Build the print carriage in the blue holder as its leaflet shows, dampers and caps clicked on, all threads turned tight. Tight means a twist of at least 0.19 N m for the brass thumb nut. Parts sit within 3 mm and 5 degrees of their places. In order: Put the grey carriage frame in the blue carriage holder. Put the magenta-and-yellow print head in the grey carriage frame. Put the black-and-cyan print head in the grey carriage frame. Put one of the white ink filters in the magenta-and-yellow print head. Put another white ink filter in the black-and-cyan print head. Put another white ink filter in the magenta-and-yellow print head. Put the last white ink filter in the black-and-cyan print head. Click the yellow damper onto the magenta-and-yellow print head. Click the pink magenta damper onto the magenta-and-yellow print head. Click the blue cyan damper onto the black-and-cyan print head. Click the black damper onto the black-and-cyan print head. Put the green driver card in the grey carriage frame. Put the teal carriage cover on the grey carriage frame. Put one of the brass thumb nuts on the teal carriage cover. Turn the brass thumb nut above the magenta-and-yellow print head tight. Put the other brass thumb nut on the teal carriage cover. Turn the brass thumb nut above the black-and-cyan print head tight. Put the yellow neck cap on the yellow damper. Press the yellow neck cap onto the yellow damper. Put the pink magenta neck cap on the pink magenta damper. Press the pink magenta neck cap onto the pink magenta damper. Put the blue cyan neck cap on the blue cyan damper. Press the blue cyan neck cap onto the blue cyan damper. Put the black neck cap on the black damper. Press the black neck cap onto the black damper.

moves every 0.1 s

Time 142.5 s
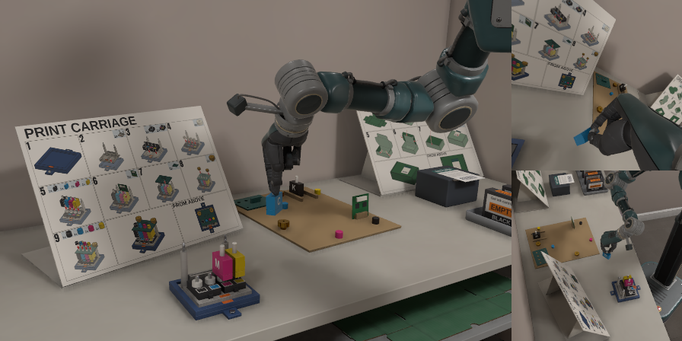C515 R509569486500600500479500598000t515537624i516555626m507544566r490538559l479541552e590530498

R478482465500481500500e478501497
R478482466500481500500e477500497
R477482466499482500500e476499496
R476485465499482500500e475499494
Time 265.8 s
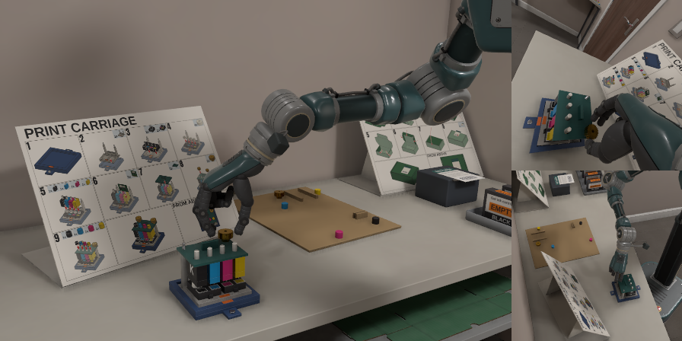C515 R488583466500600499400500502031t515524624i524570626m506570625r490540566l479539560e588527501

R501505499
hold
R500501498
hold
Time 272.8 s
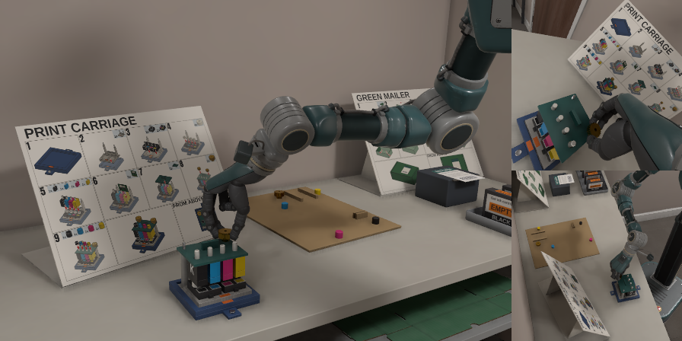C515 R489584466500600499414500551015t515532623i524562625m506562624r490540563l479540557e587538488

Rt505537481i497480492m500482491r500500497l501500498
R500499499500501500500l501501498
R500499499500506500500r500500497l500501498
R500499498500512500500
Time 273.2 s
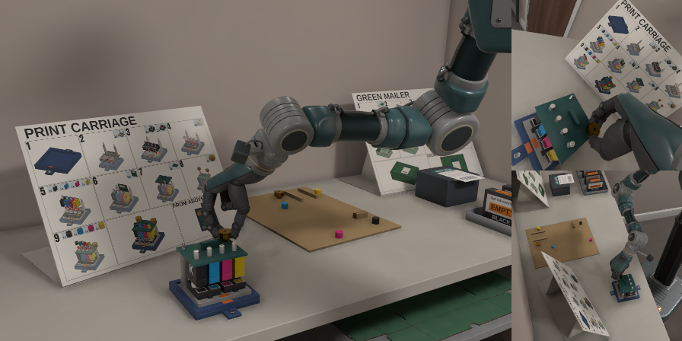C515 R489584466500600499417500556013t511533623i525561625m509561624r490540560l479540554e586538487

R500499498501515500500t508529487i496484494m496485493r500501497l500500498
R500499498501514500500t509524491i497487496m496487495r500501497l500501498e493505489
R500499498500508500500t511527489i496486495m497486494
R500499499500503500500t513529487i496485494m498484493r500501498l500501498
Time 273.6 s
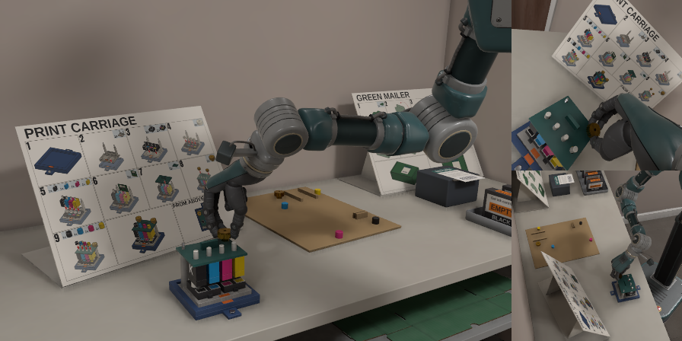C515 R488584466499600500427500568013t509533623i524561625m506561624r490541557l478541552e584541482

Rt514531486i496484493
Rt514530487m499487494r499501499
R500500499500501500500t514529487m501490495r499502499
R500500499500506500500m501491495
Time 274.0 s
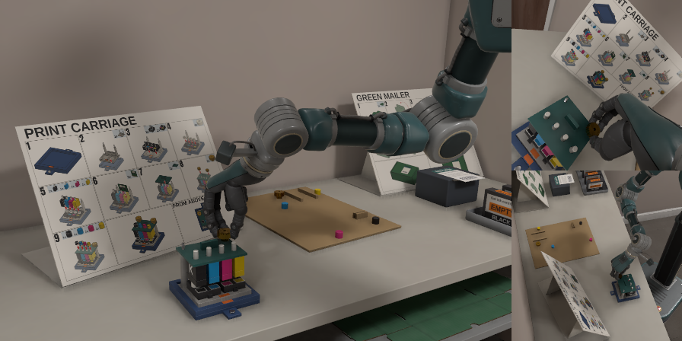C515 R489584466499600500428500569011t510534623i524562625m505558624r490543556l478542551e584541482

R500500498500512500500
R500500498500514499500t514528488m500491496
R500499497500514499500
R500500498500509500500t515528488m500491496
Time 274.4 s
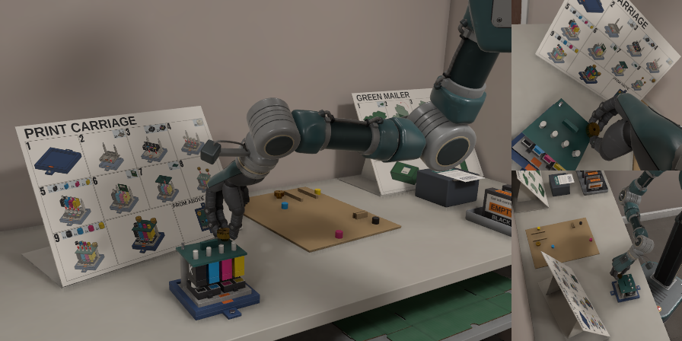C515 R488584466500600499441500581011t510534623i525562625m506558624r490543556l478542551e581543477

R500500498
Rt516527488
hold
R500500498500502500500
R500500498500507500500
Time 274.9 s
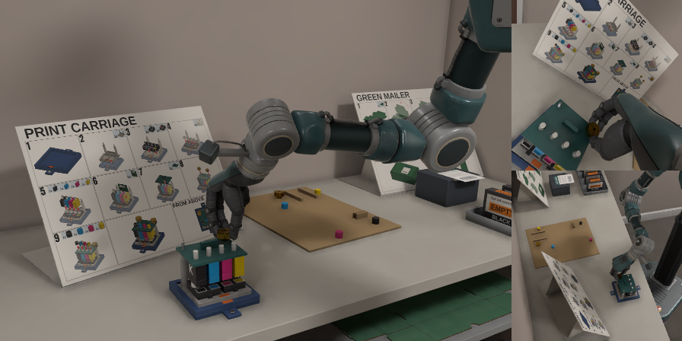C515 R489584466499600500443500582012t510533623i525562625m506558624r490543556l478542551e581543476

R500500498500511500500t517527488m500492496
R500499498501509500500
hold
R500500498
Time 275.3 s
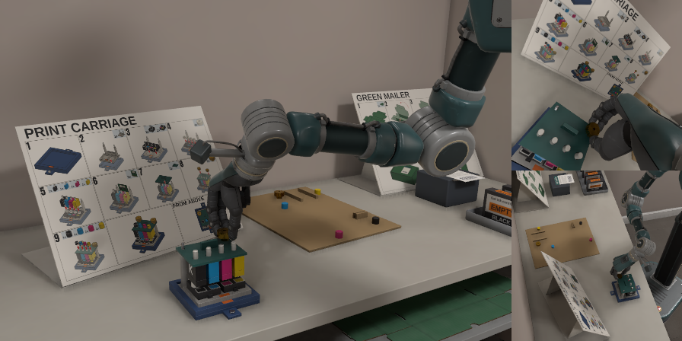C515 R489584466499600500451500587012t511533623i525562625m506558624r490543556l478542551e579544473

Rt518527488i496482493
R499500498500502500500
R499500498500506500500
R499500498500511500500
